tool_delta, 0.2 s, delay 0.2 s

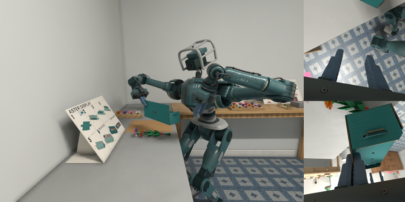R -47 207 950, 42 70 -57, 80 2 60, 1. L 216 203 702, -25 93 25, 69 -1 72, 40. Base. Camera 416, -1 19 98, 100 4 0

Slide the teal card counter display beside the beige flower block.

R570530432514500515499 L465518498499475499500 B500500500
